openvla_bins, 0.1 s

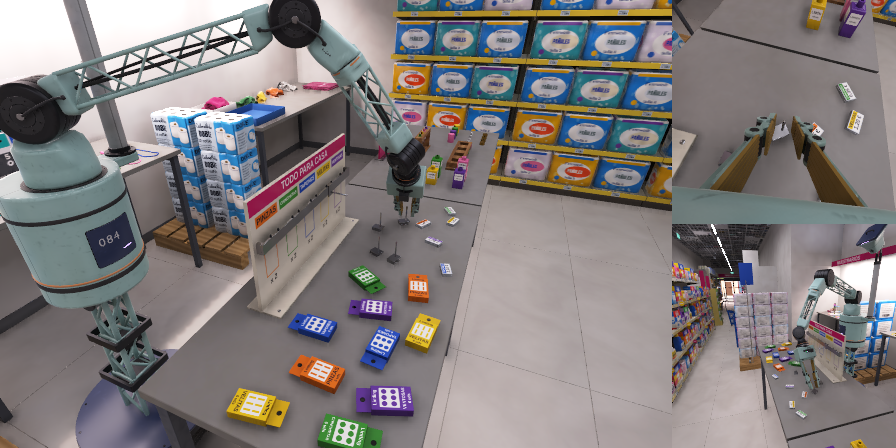R 265 -54 1420, 17 43 88, 96 13 -25, 32. Base. Camera 1574, -1 -87 -50

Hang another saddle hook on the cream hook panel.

128 130 129 128 128 128 46 128 128 128
